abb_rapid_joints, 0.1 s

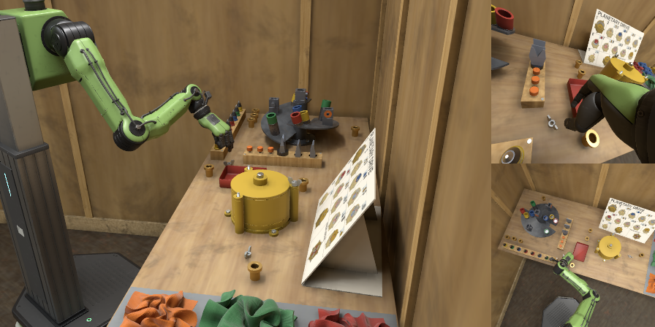R joints 0 37 108 -97 96, 435 -442 89, 21 1 -98, 4 -100 0, 15, tips 15 26 124, 15 68 125, 6 43 74, -10 40 66. Torso joints 739. Base. Camera -664 -1566 782, 66 61 -44, 67 -74 -2
MoveAbsJ [-0.5,37.4,107.9,-96.7,95.9], vmax, fine, tool0;
g_MoveTo 14.9;
Set_thumb [14.8,25.7,124.3];
Set_index [15.3,68.0,125.2];
Set_middle [6.4,43.1,73.7];
Set_ring [-10.3,40.1,65.7];
Set_torso [739.4];
Set_base [0.0,0.0,0.0];

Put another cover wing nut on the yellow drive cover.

MoveAbsJ [-0.9,37.3,107.5,-94.7,94.6], vmax, fine, tool0;
g_MoveTo 14.8;
Set_thumb [14.9,25.5,123.8];
Set_index [15.1,67.6,125.2];
Set_middle [6.3,43.3,73.5];
Set_ring [-10.3,40.1,65.8];
